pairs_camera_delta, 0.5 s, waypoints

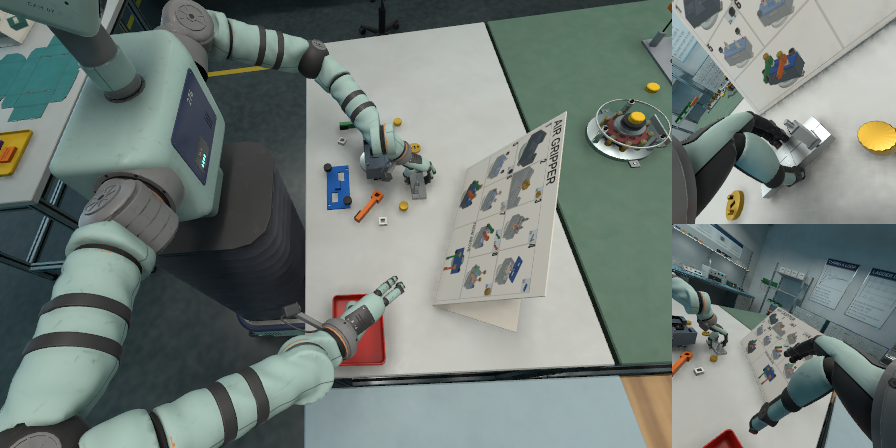R 68 131 634, 22 -7 97, 83 -52 -23, 81, tips 13 -10 103, 18 89 104, 3 90 105. L 234 -125 986, 12 46 88, -99 9 9, 35, tips 13 -16 104, 18 -63 105, 4 -64 105. Base. Camera 1714, -12 -45 -88

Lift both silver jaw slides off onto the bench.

R: position x=+0 y=+0 z=+0 | L: position x=+0 y=+0 z=+1 grip=+16 thumb thumb_x=+0 thumb_y=+9 thumb_z=+0 index index_x=+0 index_y=-8 index_z=+0 middle middle_x=+0 middle_y=-8 middle_z=+0 | base forward=+0 left=+0 turn_left=+0.0
